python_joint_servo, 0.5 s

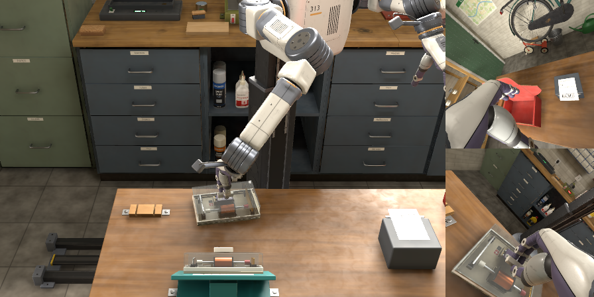R joints 96 8 128 77 -139 -79 134, 378 -517 63, 0 2 -100, -95 31 1, 7, tips 16 35 124, 24 57 125, 7 56 125, -10 43 56, -22 42 51. L joints 94 5 -70 77 54 -97 64, 622 -56 363, 0 0 -100, -100 0 0, 96, tips 15 12 123, 21 -106 124, 4 -106 125, -13 -107 122, -28 -104 102. Torso joints 771. Base. Camera 1360 -1112 1009, -70 42 -57, 51 86 0
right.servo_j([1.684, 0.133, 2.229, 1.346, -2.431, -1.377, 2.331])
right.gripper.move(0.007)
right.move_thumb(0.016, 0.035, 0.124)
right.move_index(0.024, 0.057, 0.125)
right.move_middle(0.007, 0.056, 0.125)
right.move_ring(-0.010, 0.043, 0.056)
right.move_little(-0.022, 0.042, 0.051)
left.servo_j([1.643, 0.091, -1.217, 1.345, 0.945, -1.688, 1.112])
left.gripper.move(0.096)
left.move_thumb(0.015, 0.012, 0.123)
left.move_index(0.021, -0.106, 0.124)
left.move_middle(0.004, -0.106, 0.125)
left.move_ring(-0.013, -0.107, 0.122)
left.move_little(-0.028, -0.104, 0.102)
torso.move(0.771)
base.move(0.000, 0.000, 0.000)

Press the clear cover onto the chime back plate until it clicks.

right.servo_j([1.648, 0.147, 2.239, 1.308, -2.415, -1.376, 2.340])
right.gripper.move(0.000)
right.move_thumb(0.016, 0.052, 0.118)
right.move_index(0.022, 0.049, 0.122)
right.move_middle(0.006, 0.046, 0.121)
right.move_ring(-0.010, 0.042, 0.056)
right.move_little(-0.021, 0.042, 0.051)
left.servo_j([1.645, 0.081, -1.220, 1.328, 0.944, -1.685, 1.107])
